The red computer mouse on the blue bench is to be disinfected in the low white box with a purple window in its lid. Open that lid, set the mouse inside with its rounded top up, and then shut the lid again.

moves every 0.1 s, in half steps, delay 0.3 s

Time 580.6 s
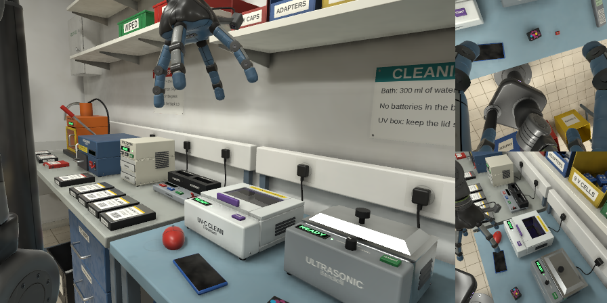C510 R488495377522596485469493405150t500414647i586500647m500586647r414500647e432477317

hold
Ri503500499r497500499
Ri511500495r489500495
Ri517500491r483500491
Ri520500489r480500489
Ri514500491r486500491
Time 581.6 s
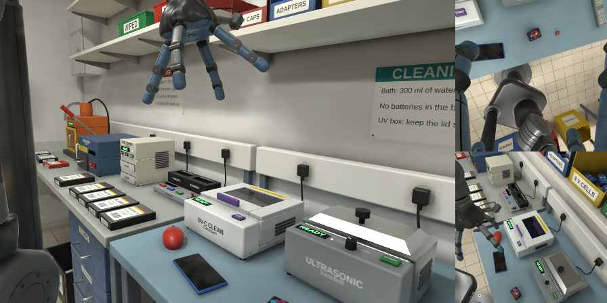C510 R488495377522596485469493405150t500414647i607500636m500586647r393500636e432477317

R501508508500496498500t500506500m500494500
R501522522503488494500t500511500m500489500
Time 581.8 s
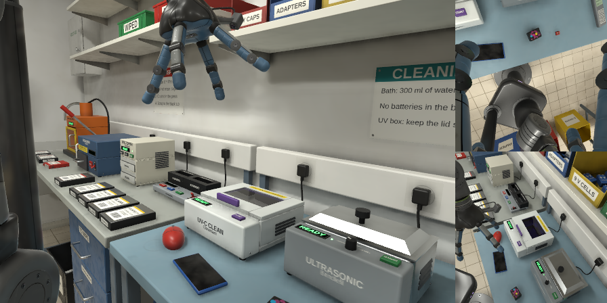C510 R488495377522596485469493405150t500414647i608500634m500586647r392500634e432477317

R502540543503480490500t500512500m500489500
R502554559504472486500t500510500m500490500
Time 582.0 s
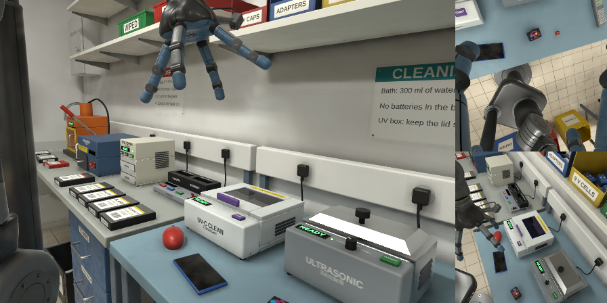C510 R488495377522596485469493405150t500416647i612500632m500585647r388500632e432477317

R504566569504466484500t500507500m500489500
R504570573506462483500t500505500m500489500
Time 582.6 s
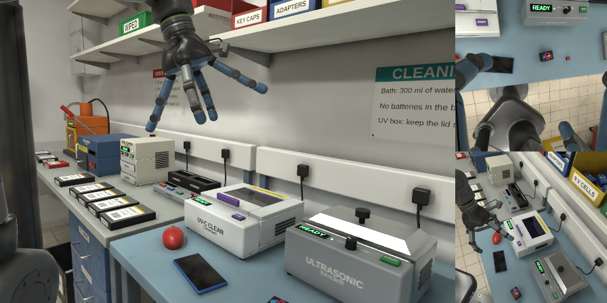C510 R489510393536593497494499400115t500432647i613500631m500564647r387500631e431478314

R506572576506462483500t500498500i502500498m500498500r498500498
R506574576508462483500t500502500i502500498r498500498
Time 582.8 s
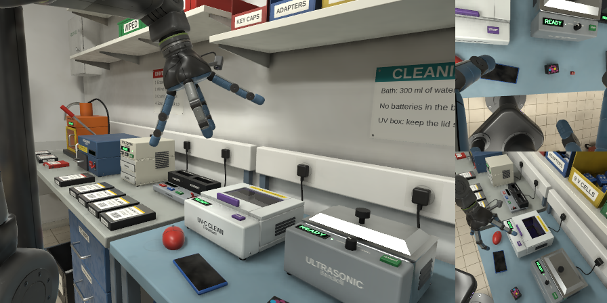C510 R490516399541591503506501400111t500436647i613500631m500563647r387500631e431478314

R506574576509462481500i504500496r496500496
R506574576508462483500
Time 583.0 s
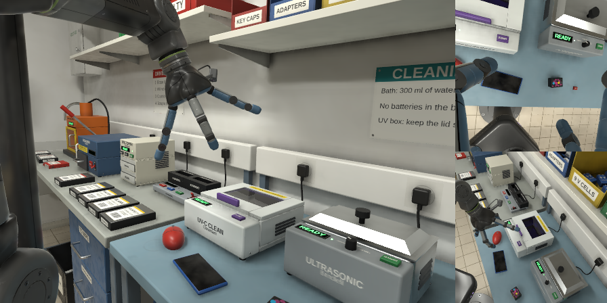C510 R491523406545589509517502401102t500438647i611500632m500556647r389500632e432478315

R506572576506460483500
R506572576506460483500i502500498r498500498
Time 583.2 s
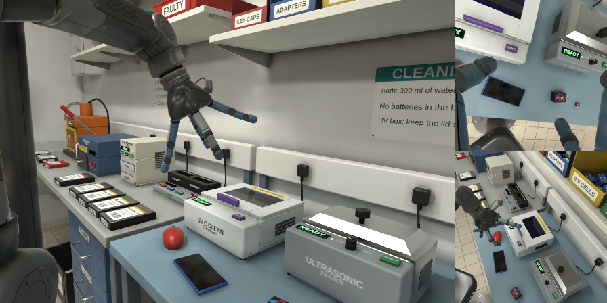C510 R491529413548586517528503404105t500438647i612500632m500559647r388500632e432478316

R506572574506462483500
R506570572508464483500
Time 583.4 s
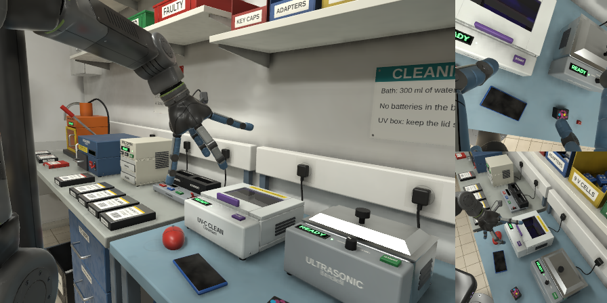C510 R492535420550583524539503408105t500439647i611500632m500560647r389500632e432477318

R507562564508468485500
R505550551506474487500i502500498r498500498
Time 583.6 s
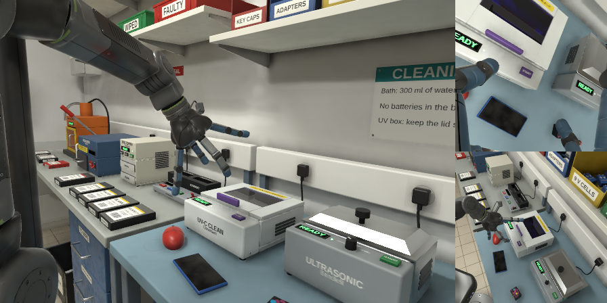C510 R492542427551580531550502413105t500439647i611500633m500560647r389500633e432477321

R503534533503482492500
R502516516
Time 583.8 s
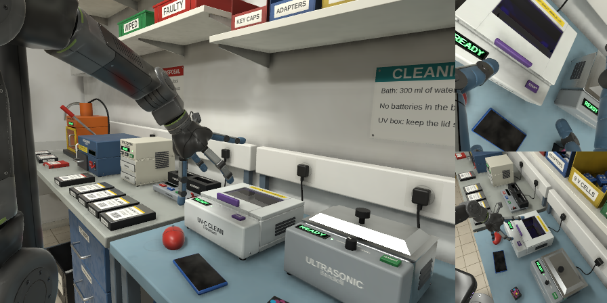C510 R492547433551577538559501419105t500439647i610500633m500560647r390500633e432477325

Ri502500498r498500498
hold
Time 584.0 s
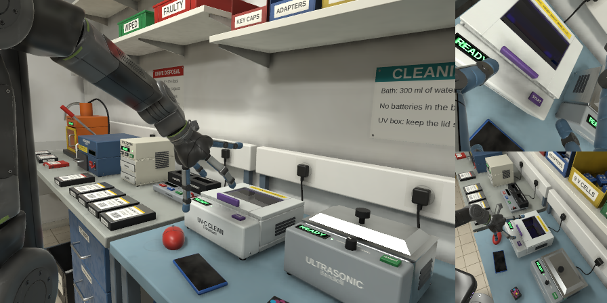C510 R493551437551575542564500423105t500439647i609500634m500560647r391500634e432477328

hold
R511514520495500505500i507500494r493500494
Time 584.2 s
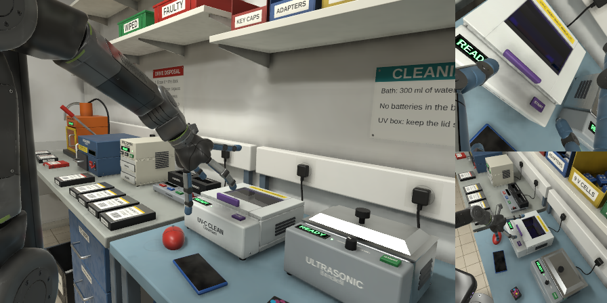C510 R493551437551575543565500424105t500439647i609500634m500560647r391500634e432477328

R521528535490500511500t500504500i506500495m500494500r494500495
R524534542490498513500t500502500i507500494m500499500r493500494
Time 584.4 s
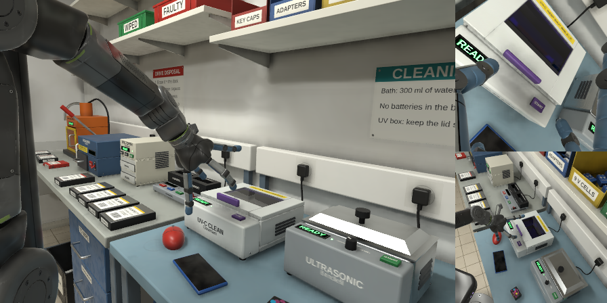C510 R493551437551575543565500424105t500439647i607500635m500560647r393500635e432477328

R520528533492498511500t500504500i504500497m500494500r496500497
R515522526493498509500t500511499i499500500m500485498r501500500
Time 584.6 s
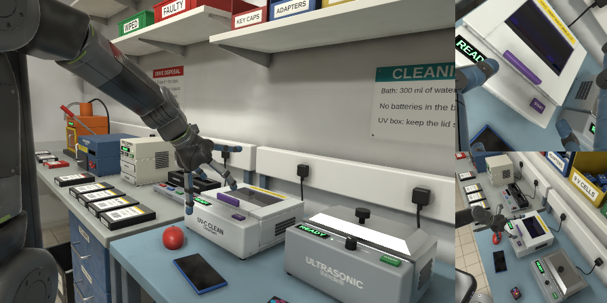C510 R494554440549577541565500424104t500440647i610500633m500560647r390500633e432477333

R515520522493500507500t500499500i501500499m500498500r499500499
R515520522493500507500t500498500i502500498m500504500
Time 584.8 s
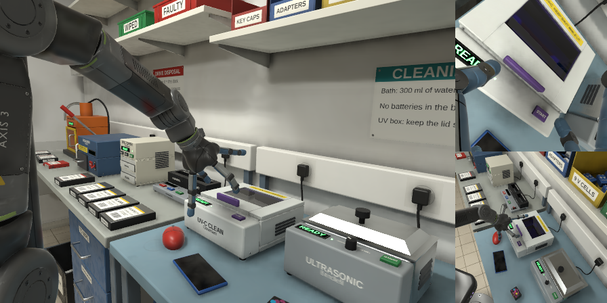C510 R496556443545580539565500424100t500442647i613500631m500557647r387500631e433478339

R513522522495500507500t500494500
R513522522495500507500r499500499e519510537
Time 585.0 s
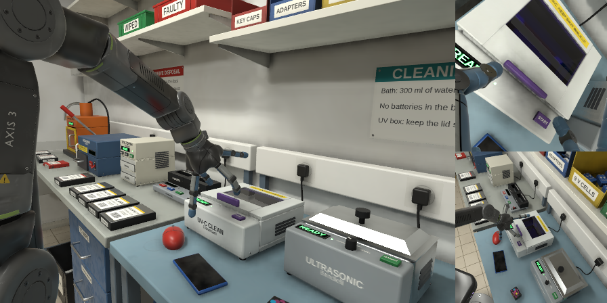C510 R497558445544582538565500424085t500448647i612500631m500549646r388500631e433478343

R512532518495500505500e522510531
R512540514
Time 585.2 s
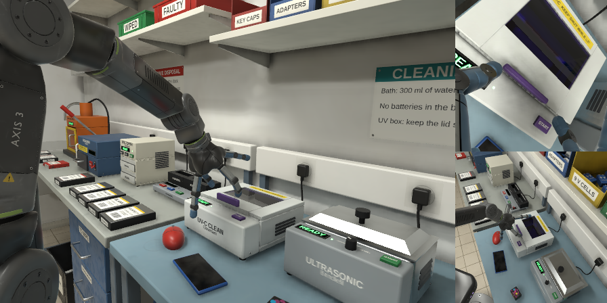C510 R498560447542584536565500424097t500443647i614500629m500556647r386500630e434479346

R507534509
R503520505500500502500
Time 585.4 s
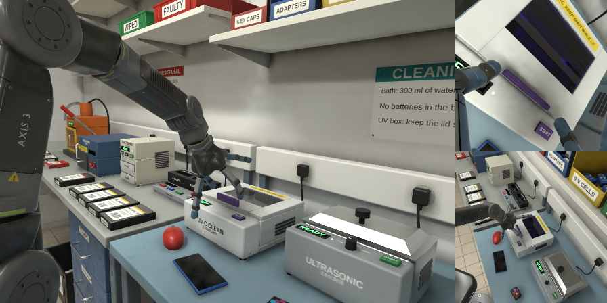C510 R500562449540585534565500424099t500442647i615500629m500557647r386500629e436480349

hold
Rt500502500m500498500
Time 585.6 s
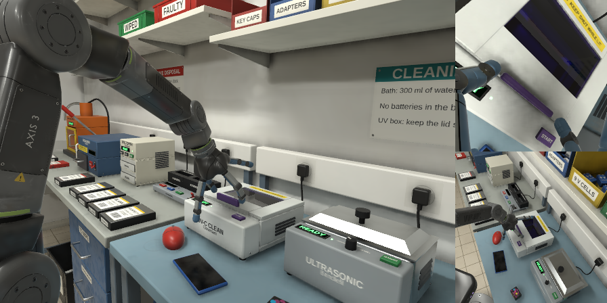C510 R500566450540585534565500424099t500442647i615500629m500557647r386500629e437481352

Rt500508500m500493500
hold
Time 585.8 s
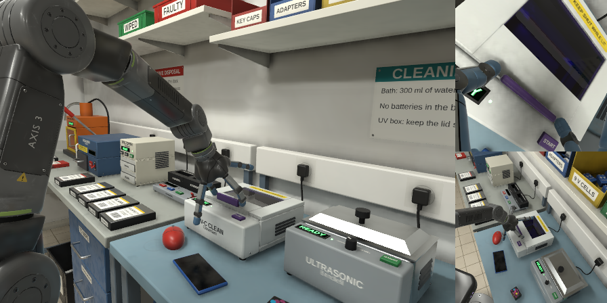C510 R500567450539586534565500424099t500442647i615500629m500557647r386500629e437481352

Rt500505500i499500501m500493500r501500501
Rt500511498i494500505m500484497r506500505
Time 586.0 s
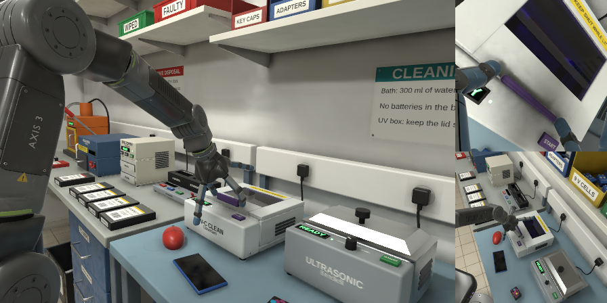C510 R500567450539586534565500424096t500444647i615500629m500556647r386500629e437481352

Rt500517497m500475495
Rt500519496i494500505m500474494r506500505
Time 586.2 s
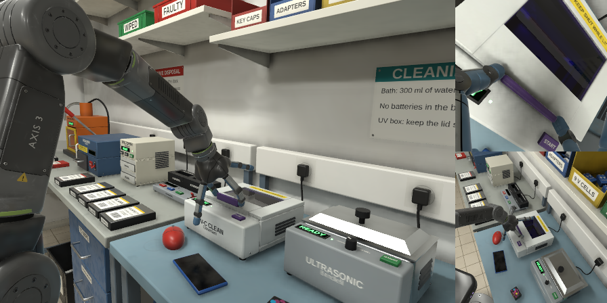C510 R500567450539586534565500424088t500448647i615500629m500552647r386500629e437481352

Rt500521496i494500505m500472494r506500505
Ri494500505m500472493r506500505
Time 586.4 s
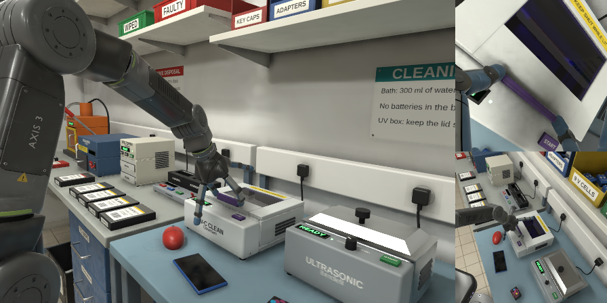C510 R500567450539586534565500424085t500449646i611500632m500550646r389500632e437481352

Ri493500505r507500505
Ri493500504r507500504
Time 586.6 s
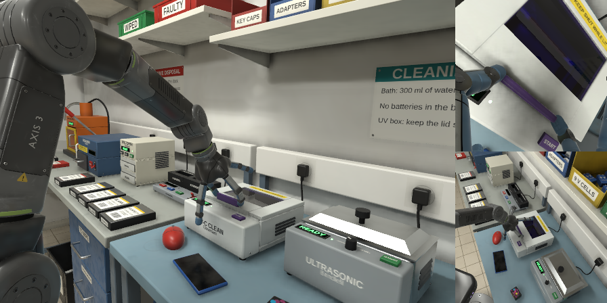C510 R500567450539586534565500424084t500450646i608500634m500550646r392500635e437481352

hold
R500496500i494500504r505500503
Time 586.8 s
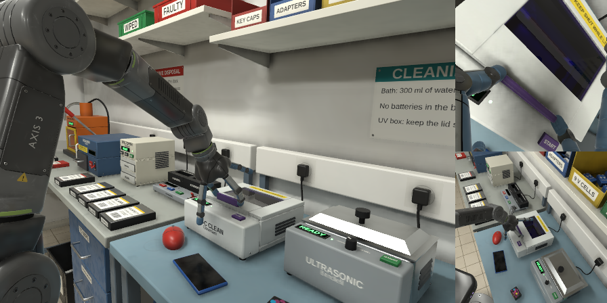C510 R500567450539586534565500424084t500450646i605500637m500550646r396500638e437481352

R502476500i493500504r507500504
R505452505
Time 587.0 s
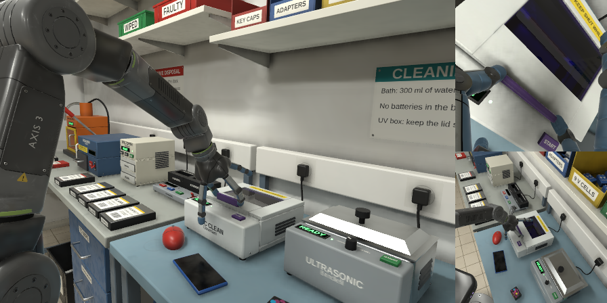C510 R500567450539586534565500424084t500450646i600500640m500550646r401500640e437481352

R515420510503500496500i497500501
R524400517505500493500i498500501
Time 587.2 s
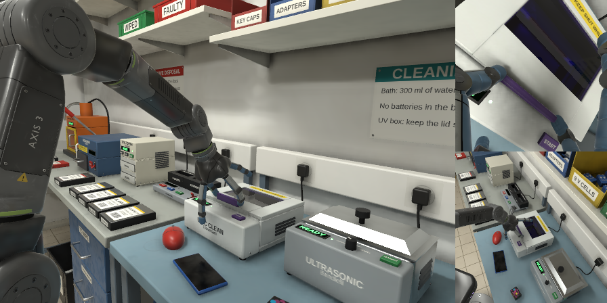C510 R500566450539586534565500424084t500450646i597500642m500550646r403500642e437481352

R535390527510500487500i497500501r502500501
R543392536512500486500
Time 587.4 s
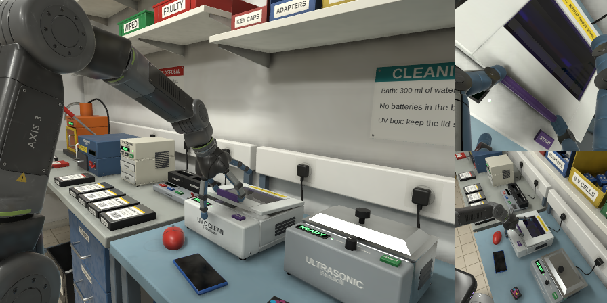C510 R501560451539585534565500424084t500450646i593500644m500550646r407500644e437481351

R552402544512500486500
R560410551512500486500
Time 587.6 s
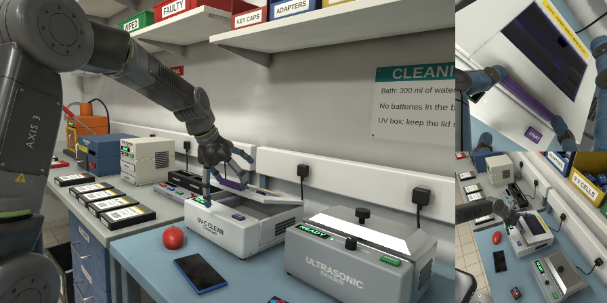C510 R504551453542583536566500424084t500450646i593500644m499550646r407500644e437480350

R567422558512500486500e537518536
R574430563514500486500e553524538
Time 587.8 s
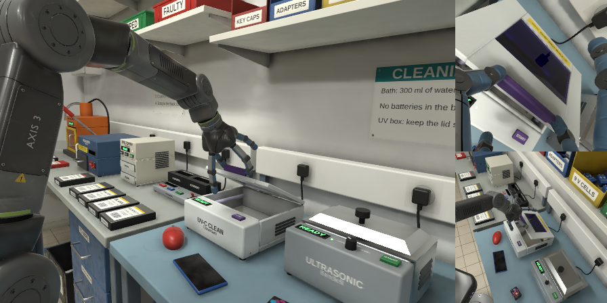C510 R508542457545580539566500424084t500450646i590500645m499550646r408500645e438481351

R581442568514500486500e565530541
R585456570514500486500i499500500m503472493e570540548
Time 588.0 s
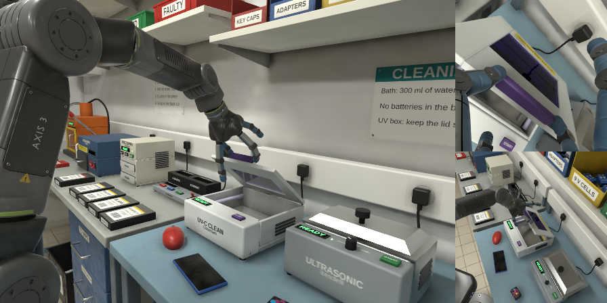C510 R514535461548577541566499425084t500450646i590500645m499550646r408500645e440482355

R583470570510500487500e575550555
R581480568507500491500e579560559
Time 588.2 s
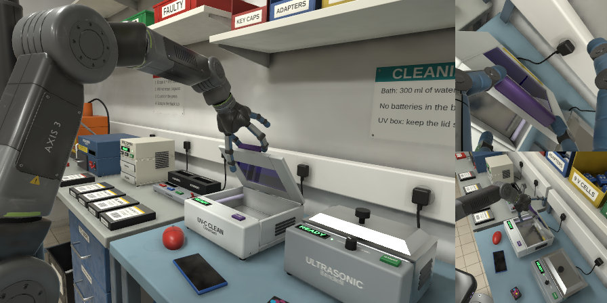C510 R521529467551573544566500425084t500450646i590500645m498550646r408500645e446485358

R570490560e571564556
R560498549e560564551
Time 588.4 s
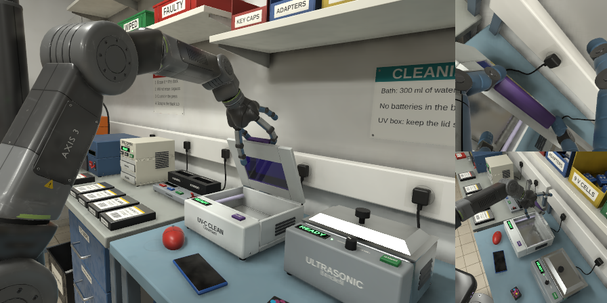C510 R528526474554570546566499424084t500450646i589500645m499550646r408500645e452489363

R538500530
hold
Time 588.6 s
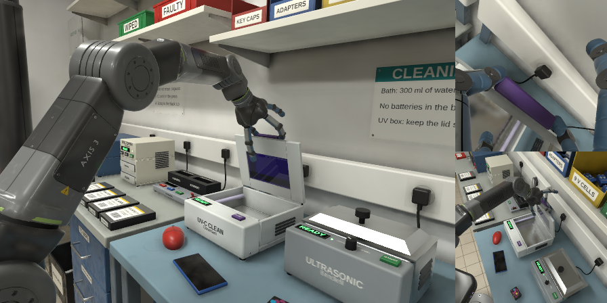C510 R534525479555569547565499424084t500450646i589500645m499550646r408500645e459495369

hold
hold
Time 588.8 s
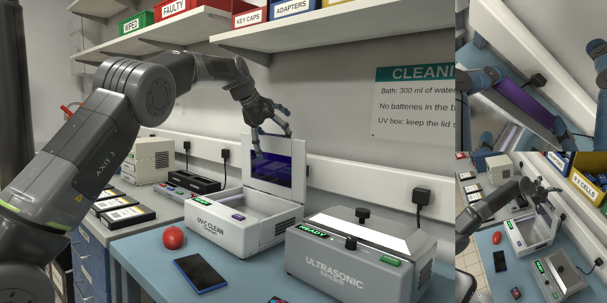C510 R539525483555569547566499424084t500449647i589500645m499549646r408500645e463500373

hold
R502500500t500519496m503474494
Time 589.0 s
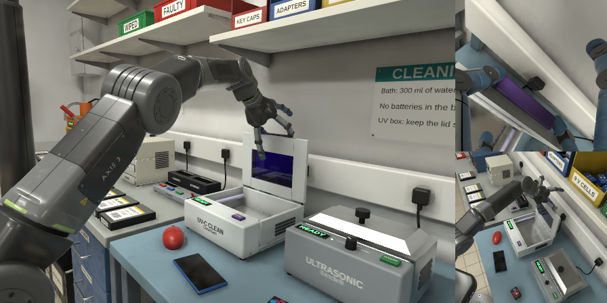C510 R539525483555568548566499425084t500449647i589500645m499549646r408500645e464500373

Rt500514498m503480497r501500500
Rt500497504i499500501m503499504r503500501
Rt500479503i498500501m502522504r504500501
Rt500471501i497500502m501531501r504500502
Rt500473497m499529498r503500501
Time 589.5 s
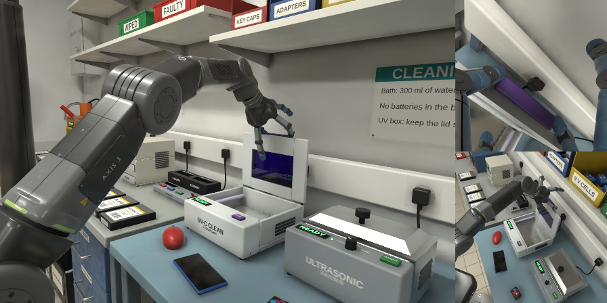C510 R539525483555568548566499425085t500449647i589500645m499549646r409500645e464501373

Rt500485497i498500501m499521496
Rt500492497
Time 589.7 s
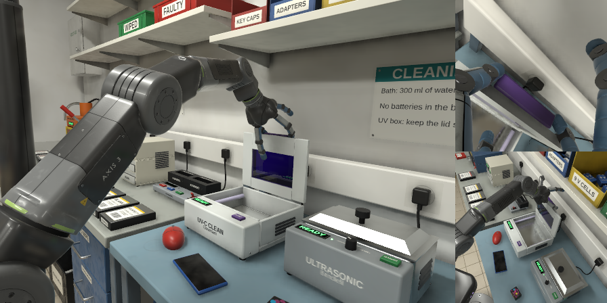C510 R540525483556568548565499424105t500438651i588500646m501559651r412500646e464500373

Rt500495498
R498498500t500502499i498500500m500499499r502500500
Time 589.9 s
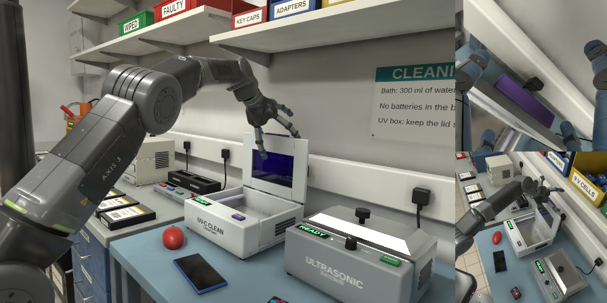C510 R540525483556568548566499424142t500420648i587500647m500578649r413500647e464500373

R491484493502500502500t500512500i492500500m500492500r508500500
R478466485t500513500i489500499m500489499r512500500e497482479
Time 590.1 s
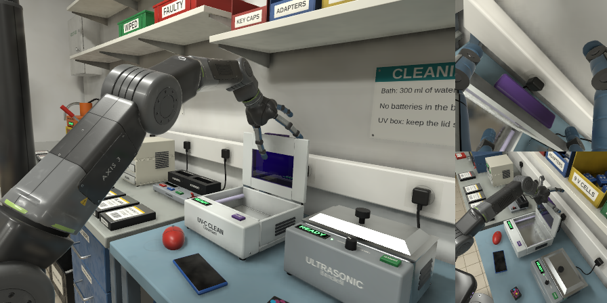C510 R539525483556568548566499424150t500416647i586500647m500585647r414500647e464500373

R455464463500500502500t500511500i489500500m500489500r511500500
R431478444498500502500t500506500i490500500m500490500r511500500
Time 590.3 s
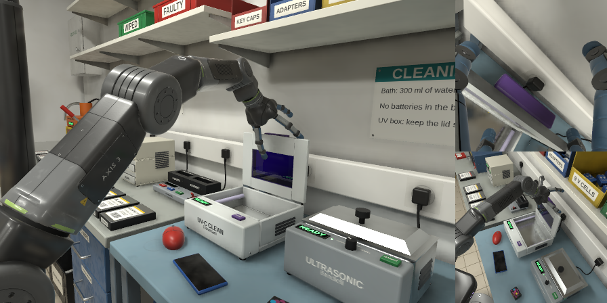C510 R539525483556568548566499424150t500416646i585500647m500584647r415500647e464500373

R411502431493498505500t500504500i488500500m500489500r511500500
R401524428488496510500t500504500i489500500m500489500r511500500
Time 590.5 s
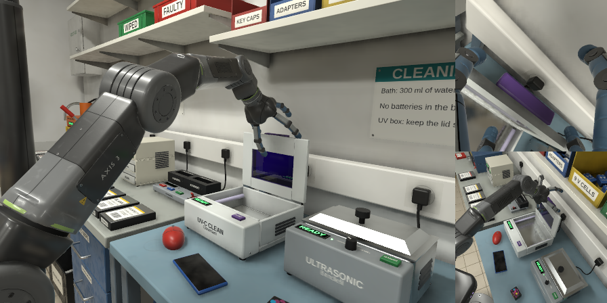C510 R537522482555568548566501425134t500426647i576500647m500576647r424500647e463497370

R399542431484492516500t500505500i489500500m500489500r511500500
R400554438479490521500t500506500i496500500m500496500r504500500
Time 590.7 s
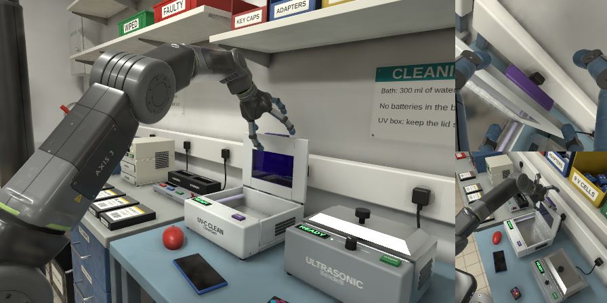C510 R531520477555569548566500425124t500430647i571500647m500571647r429500647e458490362

R401562442474488525500t500507500i496500500m500496500r504500500
R403564446474488525500t500498500
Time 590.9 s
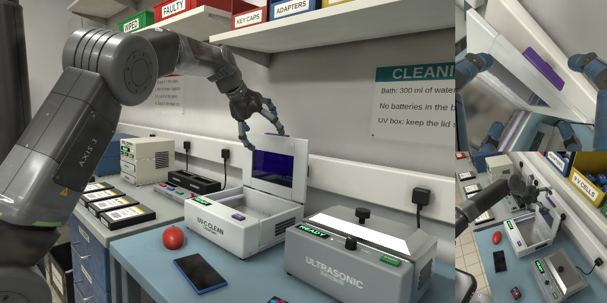C510 R522523470552572546567500426115t500433647i564500647m500564647r436500647e453486356

R403564446474486525500t500503500i488500499m500488499r512500499
R403564446474486525500t500501500i499500500m500499500r501500500
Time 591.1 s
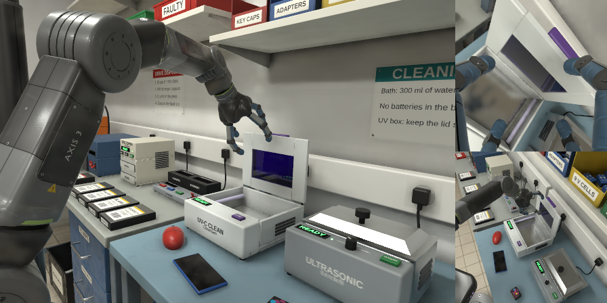C510 R513528465546578543569499428108t500436647i560500647m500560647r440500647e450483352

R403566446474486527500t500505500i497500500m500497500r503500500
R403566446472488526500t500504500i504500500m500504500r496500500
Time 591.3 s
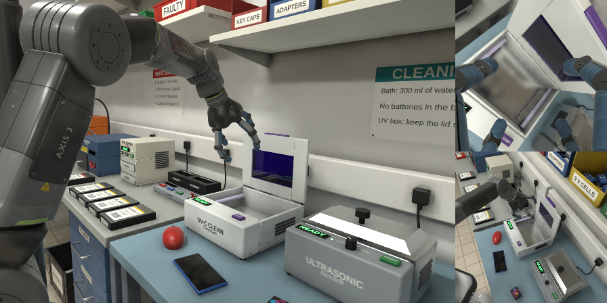C510 R505533460539584539572499430106t500437647i559500647m500559647r441500647e448482349

R404570448474488525500t500503500m500503500r497500500e502496482
R408574449475488523500e519500482
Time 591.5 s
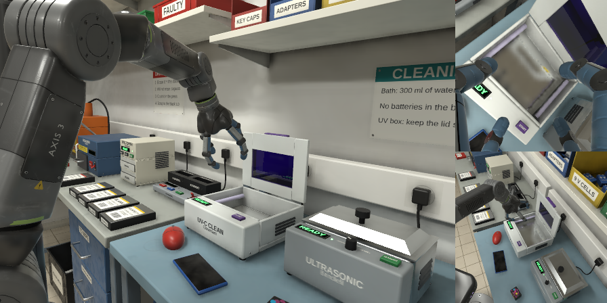C510 R496539455531589534575499434100t500439647i554500647m500554647r446500647e446481347

R416584452477490521500e526502485
R421592457479490519500i501500500e529506494
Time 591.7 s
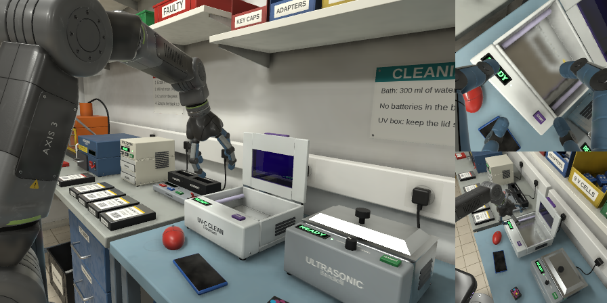C510 R487545450523593527577500437098t500441647i556500647m500556647r444500647e445480345

R432602464481492518500e540510500
R444606470486492516500e558518504
